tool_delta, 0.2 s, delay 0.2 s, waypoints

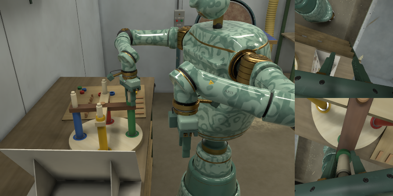R -87 565 1094, -1 100 -1, -53 0 85, 34. L 95 474 627, 1 100 -1, 5 -1 -100, 44. Base. Camera 769, -1 45 89, 100 2 0

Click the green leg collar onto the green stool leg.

R500500498500499501466 L498500500500500501500 B500500500
